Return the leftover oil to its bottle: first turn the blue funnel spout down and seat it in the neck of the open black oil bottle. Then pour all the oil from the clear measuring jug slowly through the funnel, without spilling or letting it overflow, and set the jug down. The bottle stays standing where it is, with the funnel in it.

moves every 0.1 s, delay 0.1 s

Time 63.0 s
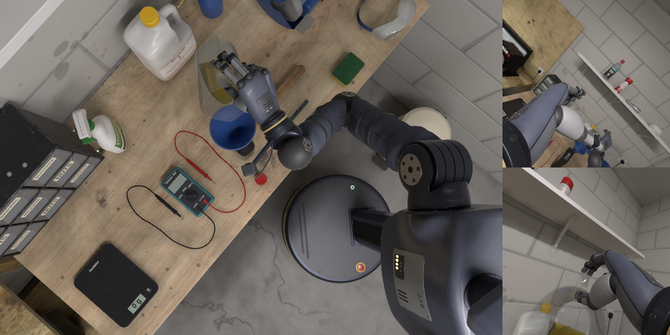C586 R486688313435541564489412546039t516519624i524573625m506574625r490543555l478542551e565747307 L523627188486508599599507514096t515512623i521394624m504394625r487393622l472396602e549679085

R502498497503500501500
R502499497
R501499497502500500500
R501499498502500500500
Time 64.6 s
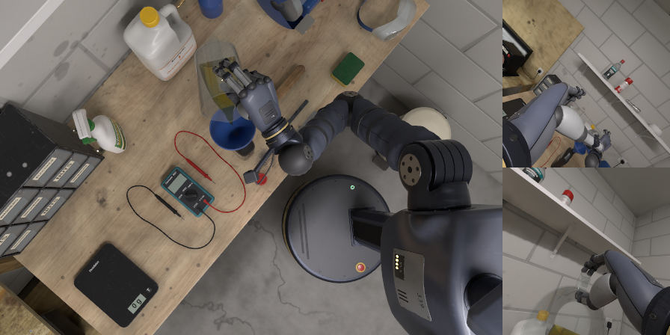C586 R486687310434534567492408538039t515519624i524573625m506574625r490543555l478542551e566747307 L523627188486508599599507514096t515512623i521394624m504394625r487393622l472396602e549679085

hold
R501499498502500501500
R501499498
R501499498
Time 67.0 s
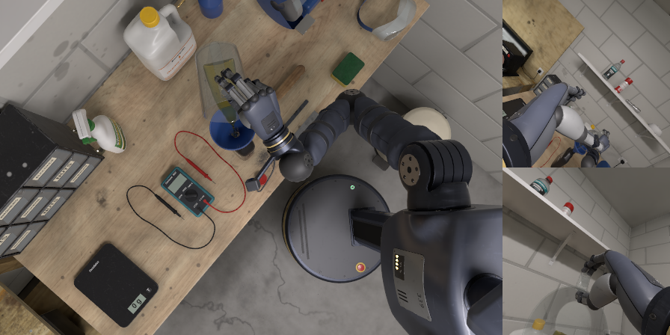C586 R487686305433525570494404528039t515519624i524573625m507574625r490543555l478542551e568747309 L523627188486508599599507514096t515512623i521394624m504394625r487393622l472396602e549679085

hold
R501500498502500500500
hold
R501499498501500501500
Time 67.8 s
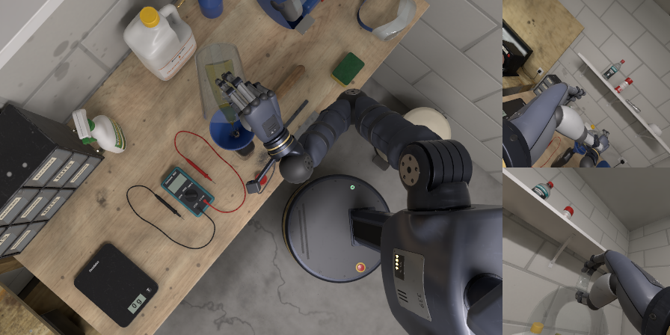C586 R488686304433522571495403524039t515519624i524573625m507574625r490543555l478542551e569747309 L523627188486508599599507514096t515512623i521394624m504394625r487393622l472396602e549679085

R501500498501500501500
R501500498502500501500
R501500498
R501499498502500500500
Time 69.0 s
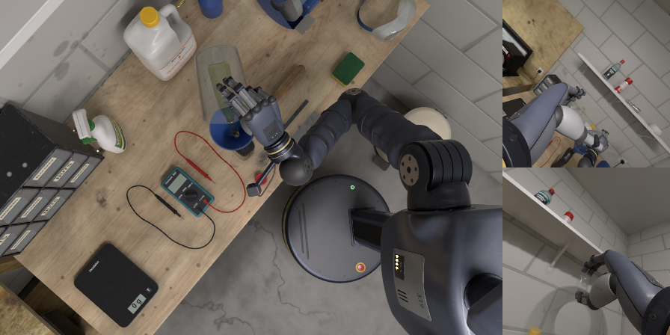C586 R488685302433517572496402519039t515519624i523573625m506574625r490543555l478542551e570747309 L523627188486508599599507514096t515512623i521394624m504394625r487393622l472396602e549679085

R500499500
hold
hold
hold
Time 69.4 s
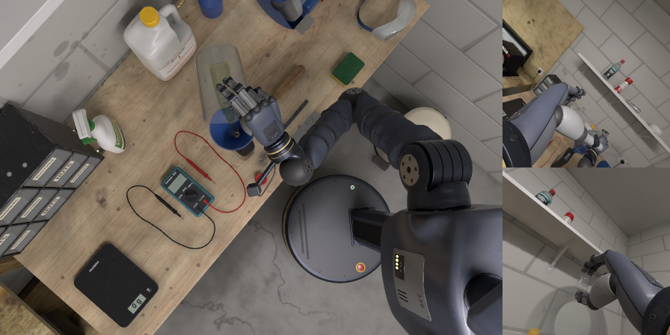C586 R488685302433517572496402519039t515519624i523573625m506574625r490543555l478542551e570747310 L523627188486508599599507514096t515512623i521394624m504394625r487393622l472396602e549679085

hold
R500500500
hold
hold
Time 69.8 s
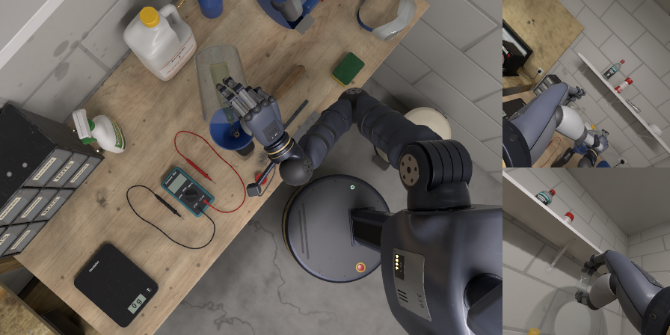C586 R488685302433517572496402519039t515519624i524573625m506574625r490543555l478542551e570747310 L523627188486508599599507514096t515512623i521394624m504394625r487393622l472396602e549679085

hold
hold
R501500499501500501500
R501500498
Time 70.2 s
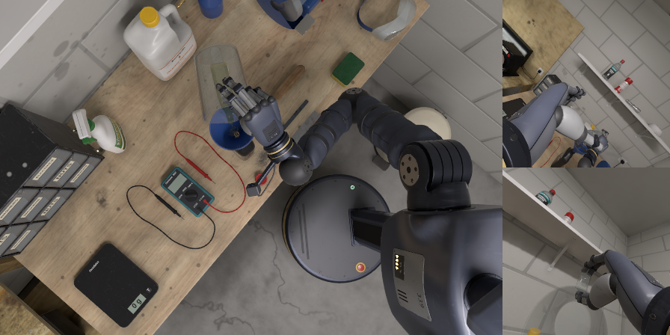C586 R488686302433517572496402519039t515519624i523573625m506574625r490543555l478542551e570747310 L523627188486508599599507514096t515512623i521394624m504394625r487393622l472396602e549679085

R501499497502500500500
R501499497502500500500
R501499498502500501500
R501500498502500501500
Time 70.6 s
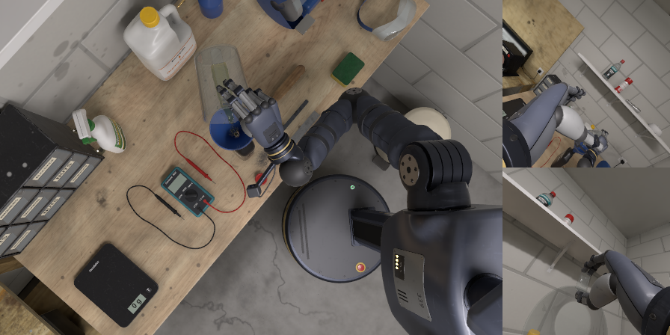C586 R488686301432515572496402517039t515519624i524573625m506574625r490543555l478542551e571747310 L523627188486508599599507514096t515512623i521394624m504394625r487393622l472396602e549679085

R501500498
R501499498502500500500
R501499497502500501500
R501499497502500501500
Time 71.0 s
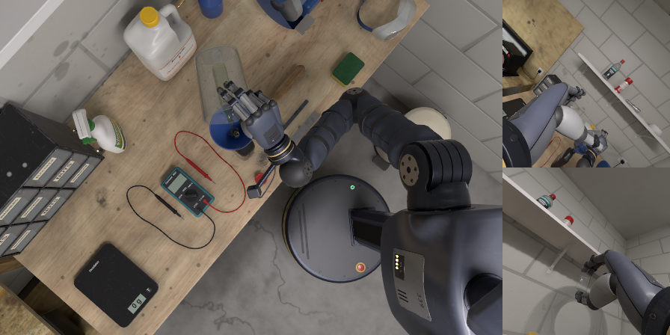C586 R488686300432513573497401514039t515519624i524573625m506574625r490543555l478542551e571747310 L523627188486508599599507514096t515512623i521394624m504394625r487393622l472396602e549679085

R500500498502500500500
R500500498502500500500
R501500498502500501500
R501499498502500501500
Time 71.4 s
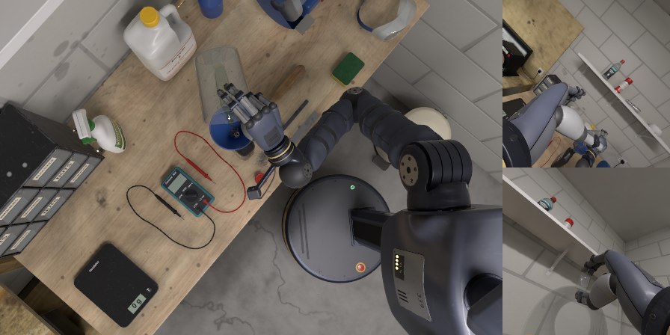C586 R489685299432511573497401512039t515519624i524573625m506574625r490543555l478542551e571747310 L523627188486508599599507514096t515512623i521394624m504394625r487393622l472396602e549679085

R501499498
R501499498502500500500e500497504
R501500497
R501500498502500501500
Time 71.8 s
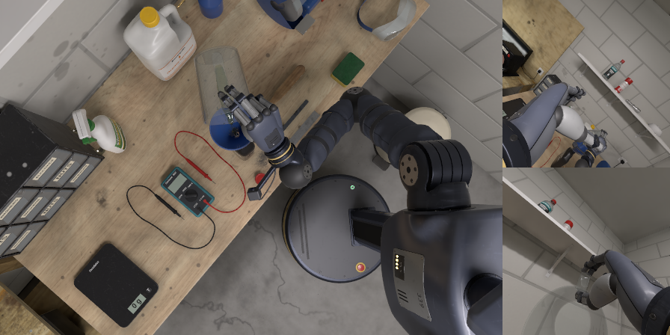C586 R489685298432508573498400510039t515519624i524573625m506574625r490543555l478542551e572747311 L523627188486508599599507514096t515512623i521394624m504394625r487393622l472396602e549679085

R501500498502500501500
R501499498502500500500
R501499496503500500500
R501500495504500501500
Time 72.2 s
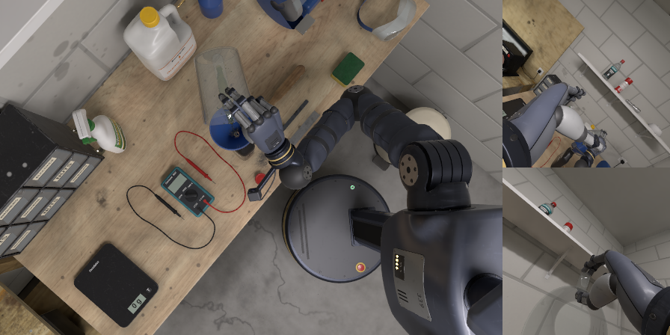C586 R489685297432506573499400507039t515519624i523573625m506574625r490543555l478542551e572746311 L523627188486508599599507514096t515512623i521394624m504394625r487393622l472396602e549679085

R501500495504500501500
R502500496504500501500
R502500495504500501500
R501500495504500501500
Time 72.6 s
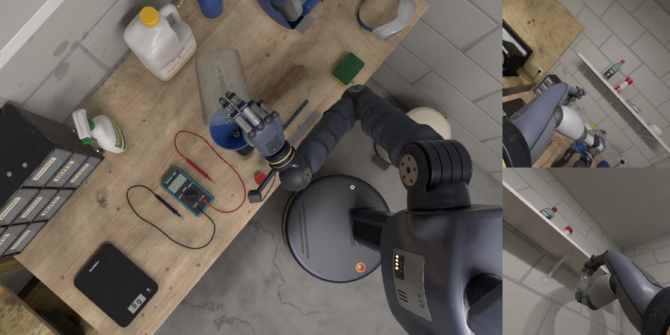C586 R490685295432502573500400502039t515519624i524573625m506574625r490543555l478542551e573746312 L523627188486508599599507514096t515512623i521394624m504394625r487393622l472396602e549679085

R501499495504500501500
R501500495504500501500
R502500495504500501500
R502500496503500501500
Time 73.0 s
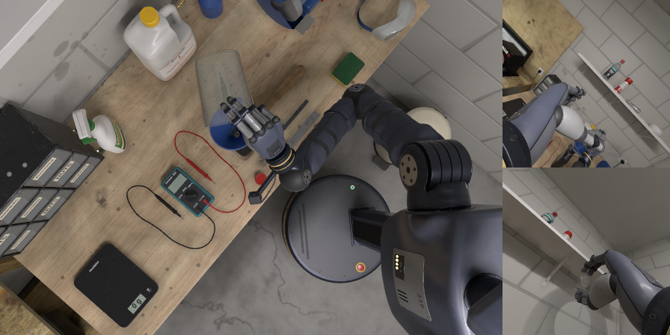C586 R490685294432497573501400497039t515519624i523573625m506574625r490543555l478542551e573746312 L523627188486508599599507514096t515512623i521394624m504394625r487393622l472396602e549679085

R502500496504500501500
R501501495504500501500
R501501495504500501500
R501500496503500501500
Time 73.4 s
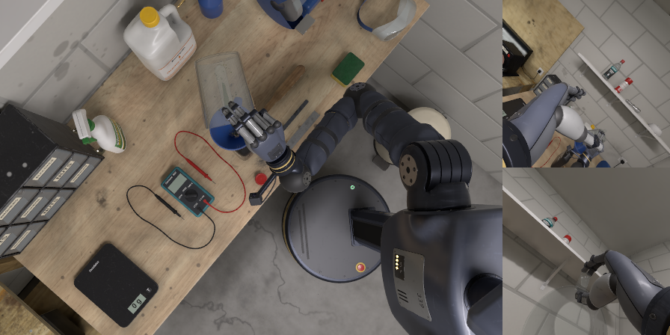C586 R491685291432492573502400491039t515519624i523573625m506574625r490543555l478542551e574745313 L523627188486508599599507514096t515512623i521394624m504394625r487393622l472396602e549679085

R501500497
R501500499501500500500
hold
R500499500
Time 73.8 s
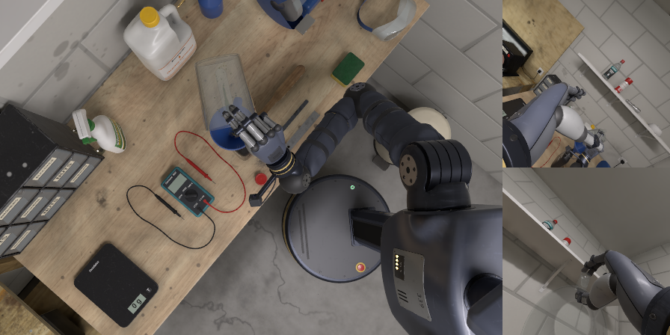C586 R491686290432490573503401489039t515519624i523573625m506574625r490543555l478542551e574745313 L523627188486508599599507514096t515512623i521394624m504394625r487393622l472396602e549679085

hold
hold
hold
hold
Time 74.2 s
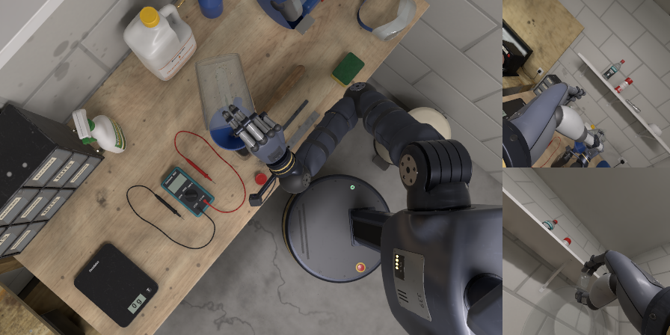C586 R491685290432490573503401488039t515519624i523573625m506574625r490543555l478542551e574745313 L523627188486508599599507514096t515512623i521394624m504394625r487393622l472396602e549679085

hold
hold
hold
hold
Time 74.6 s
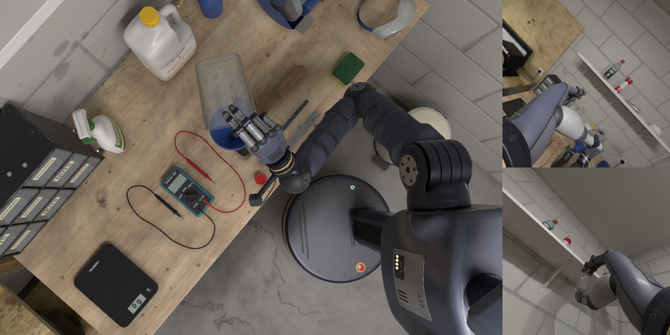C586 R491685290432490573503401489039t515519624i523573625m506574625r490543555l478542551e574745313 L523627188486508599599507514096t515512623i521394624m504394625r487393622l472396602e549679085

hold
hold
hold
hold
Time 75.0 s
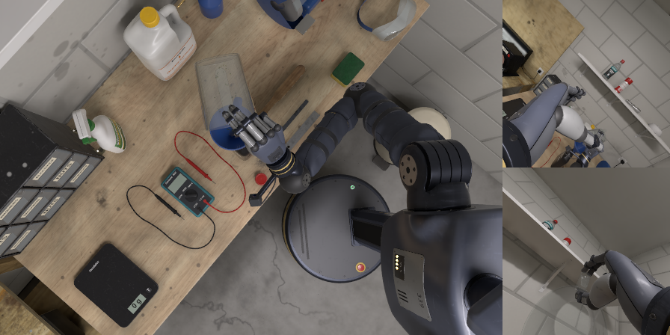C586 R491685290432490573503401489039t515519624i523573625m506574625r490543555l478542551e574745313 L523627188486508599599507514096t515512623i521394624m504394625r487393622l472396602e549679085

Rt501533490i499484497
hold
hold
hold
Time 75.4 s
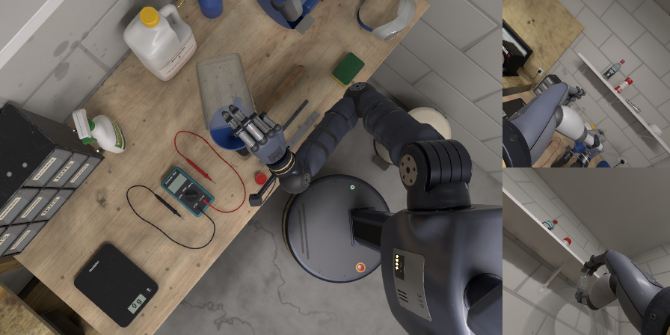C586 R491685290432490573503401489039t515519624i524573626m506574625r490543555l478542551e574745313 L523627188486508599599507514096t515512623i521394624m504394625r487393622l472396602e549679085

hold
R500499504498500500500
R499498509494500499500
R497498513490500498500e495501498
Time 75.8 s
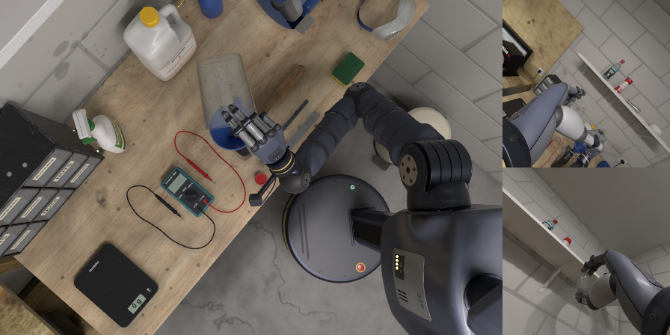C586 R491685291432491573503401490039t515519624i524573626m506574625r490543555l478542551e574745313 L523627188486508599599507514096t515512623i521394624m504394625r487393622l472396602e549679085

R496497516488500497500
R495498520485500496500
R495498523482500496500
R495499525482500496500
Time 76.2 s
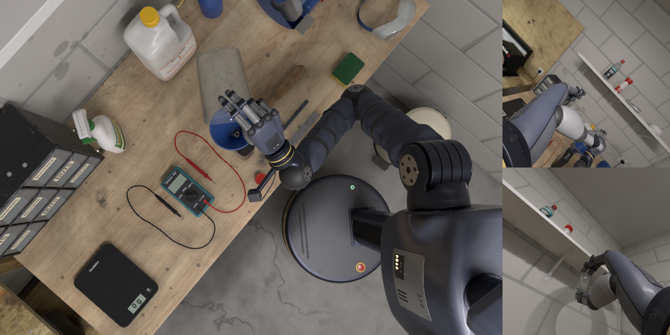C586 R489685298432507573498400508039t515519624i524573626m506574625r490543555l478542551e572746311 L523627188486508599599507514096t515512623i521394624m504394625r487393622l472396602e549679085

R495500525482500496500e489500495
R495502525481500495500e487499495
R494502525481500495500e486499494
R494504525481500496500e487499494
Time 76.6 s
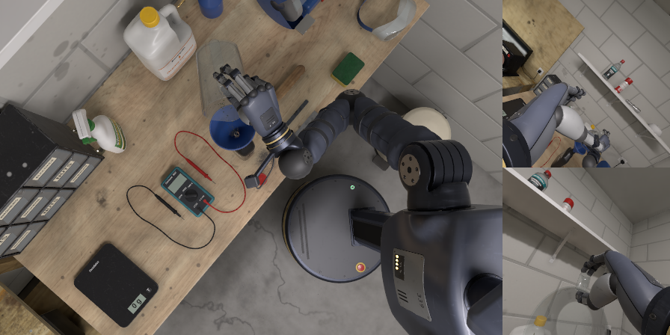C586 R487687308433531568492407535039t514519624i524573626m506574625r490543555l478542551e567747308 L523627188486508599599507514096t515512623i521394624m504394625r487393622l472396602e549679085

R495505526482500496500
R495505526482500496500t504533490
R495505526481500495500
R494501528481500495500
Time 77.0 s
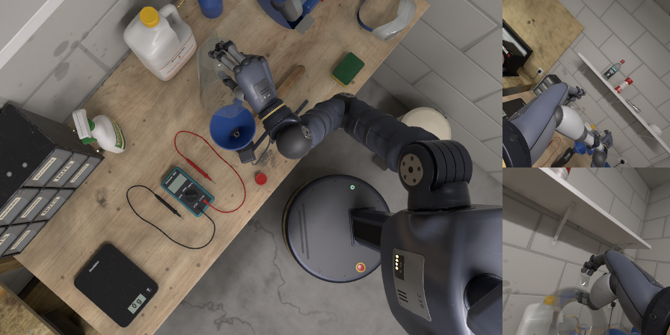C586 R484690319436553556487421560039t514519624i524573626m506575625r490543555l478542551e562746306 L523627188486508599599507514096t515512623i521394624m504394625r487393622l472396602e549679085

R494497530481501496500
R495498531482502496500e477485502
R497503531482503496500e480486503
R499508530482505496500e483488501
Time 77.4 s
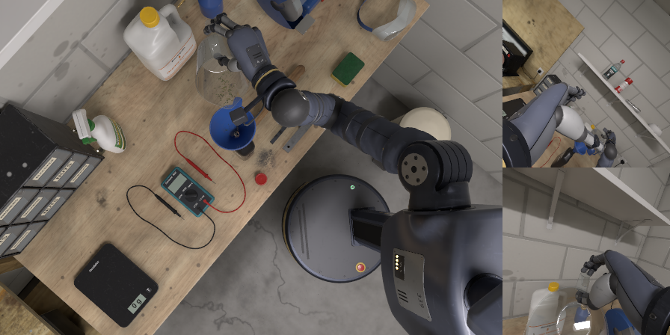C586 R482691331440570538483442580039t514519624i524573626m506574625r490543555l478542551e552742305 L523627188486508599599507514096t515512623i521394624m504394625r487393622l472396602e549679085

R501512528482507497500e486491499
R503517527483508497500
R504522525483508498500
R506528523483509499500
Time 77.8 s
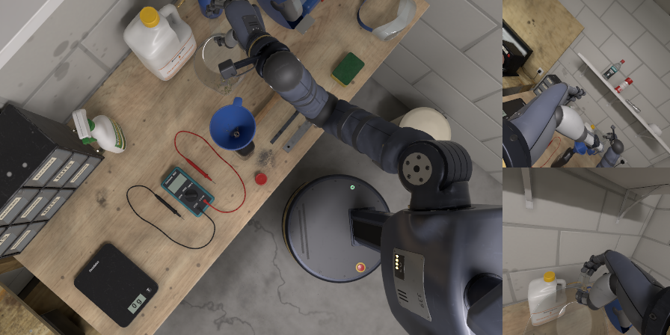C586 R482697343447581523488466593039t514519624i524573626m506574625r490543555l478542551e546738305 L523627188486508599599507514096t515512623i521394624m504394625r487393622l472396602e549679085

R508533522483510499500
R510539521484511499500
R511544519484511500500
R512549516485511501500e511515487
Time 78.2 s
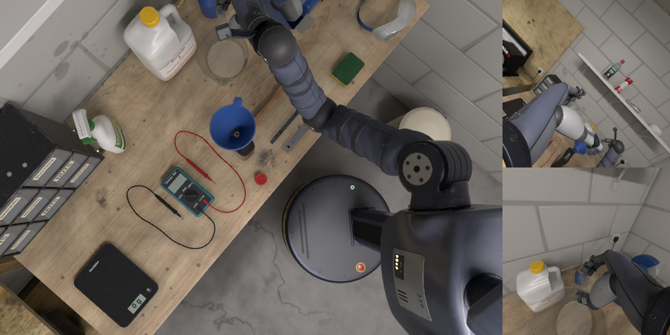C586 R485711352450586509502490600039t514519624i524573626m506575625r490543555l478542551e546740302 L523627188486508599599507514096t515512623i521394624m504394625r487393622l472396602e549679085

R512552513487511501500e514517486
R511554510490511501500t505533490i497484496e516518483
R510554507493510501500
R509555505496509500500
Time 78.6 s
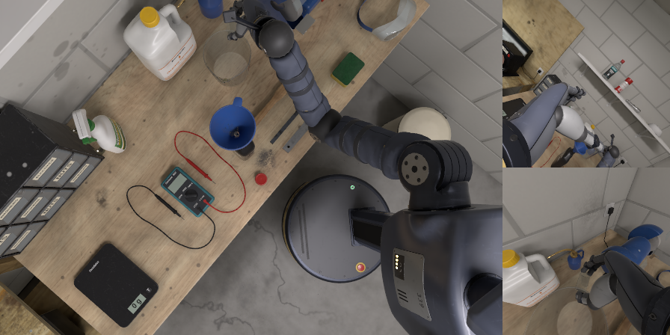C586 R490733358449586501517510598039t514519624i524573626m506575625r490543555l478542551e552748295 L523627188486508599599507514096t515512623i521394624m504394625r487393622l472396602e549679085

R508554503498507500500
R506548501499505500500
R505541500500504500500
R503532500
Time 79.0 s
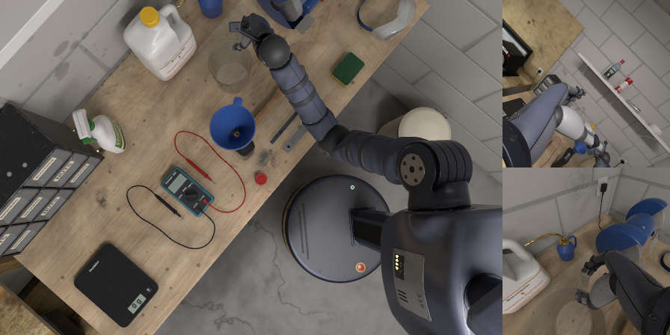C586 R493756359449586502527514595040t515519624i523573626m506574625r490543555l478542551e560755286 L523627188486508599599507514096t515512623i521394624m504394625r487393622l472396602e549679085

R501524500e509505495
R500515500e506503499
R500510500e503501499
R500506499e501500499
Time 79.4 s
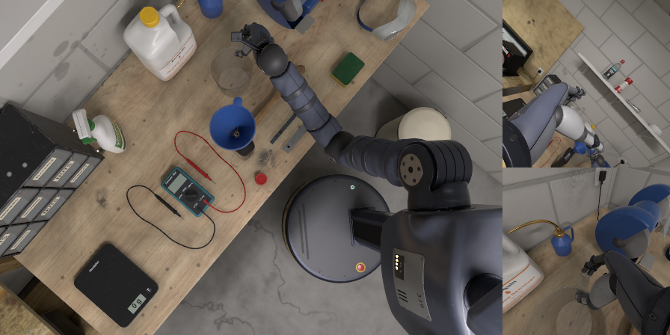C586 R494767360449586504529513595040t515519624i523573626m506574625r490543555l478542551e564758282 L523627188486508599599507514096t515512623i521394624m504394625r487393622l472396602e549679085

R500503499499501500500e501500500
Re500500501
hold
hold
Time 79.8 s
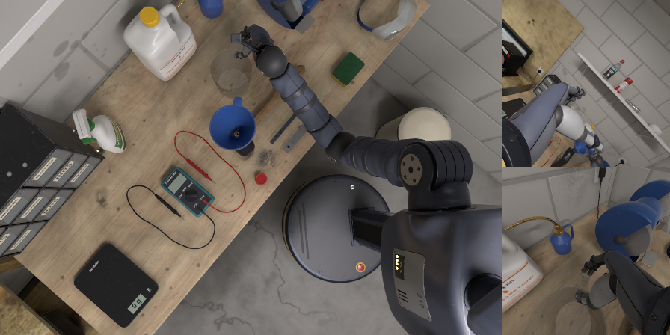C586 R494769359449586504530514594040t515519624i523573626m506574625r490543555l478542551e564758282 L523627188486508599599507514096t515512623i521394624m504394625r487393622l472396602e549679085

hold
hold
hold
hold
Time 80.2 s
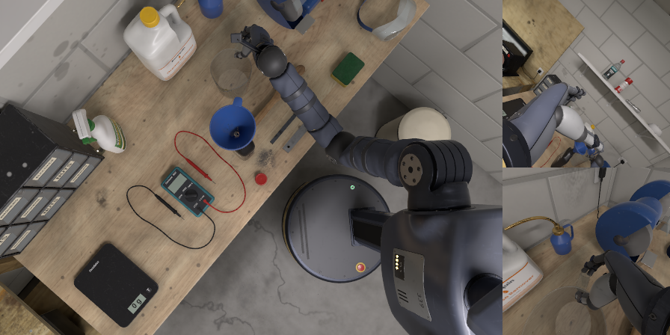C586 R494769359449586504530514594040t515519624i523573626m506574625r490543555l478542551e564758282 L523627188486508599599507514096t515512623i521394624m504394625r487393622l472396602e549679085

hold
hold
hold
hold
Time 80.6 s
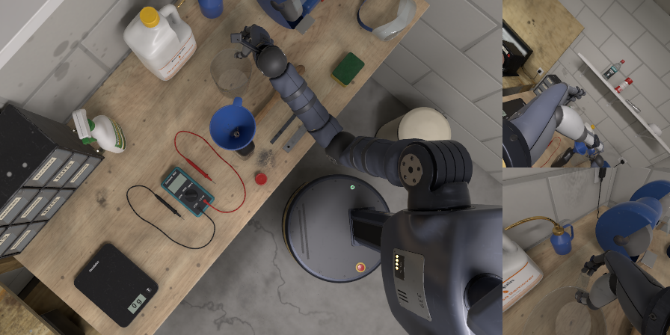C586 R494769359449586504530514594040t515519624i523573626m506574625r490543555l478542551e564758282 L523627188486508599599507514096t515512623i521394624m504394625r487393622l472396602e549679085

hold
hold
hold
hold
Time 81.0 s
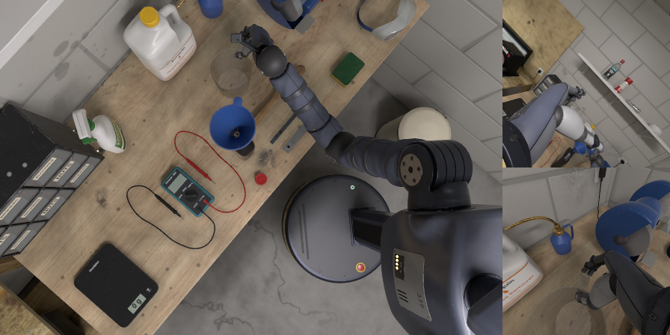C586 R494769359449586504530514594040t515519624i523573626m506574625r490543555l478542551e564758282 L523627188486508599599507514096t515512623i521394624m504394625r487393622l472396602e549679085

hold
hold
Rt503530492i499485496m500485495
Rt501514498i500493499m500493498
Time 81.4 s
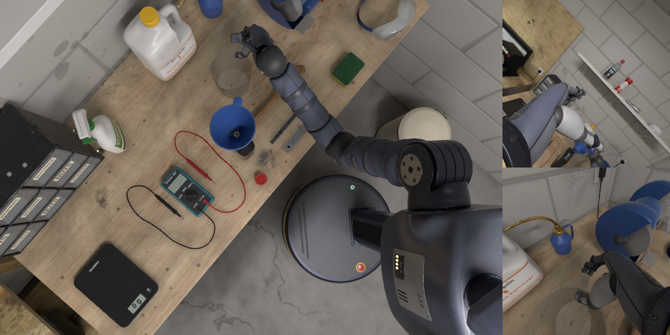C586 R494769359449586504530514594040t515519624i523573626m506574625r490543555l478542551e564758282 L523627188486508599599507514096t515512623i521394624m504394625r487393622l472396602e549679085

Rt500499500i500501500m500501500
Rt500499500i499502500m500502500
Rt501498500i499503500m500503500
Rt501497500i500504500m500503500
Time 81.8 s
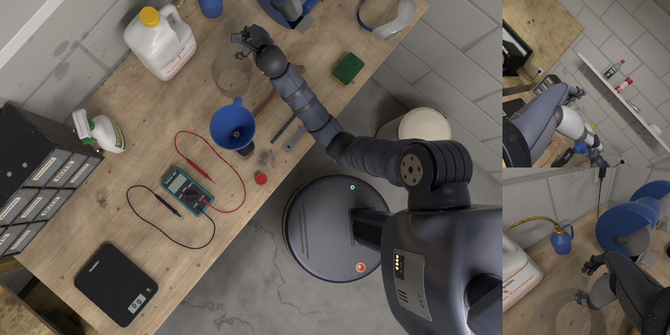C586 R494769359449586504530514594044t515517624i524575626m506576625r490543555l478542551e564758282 L523627188486508599599507514096t515512623i521394624m504394625r487393622l472396602e549679085

Rt501494500i500506500m500506500r500499502l500499501
Rt500496500i500504500m500503500r500498506l501498505
Rt500499500m500501500r500498504l501497505
Rr501497504l500499504
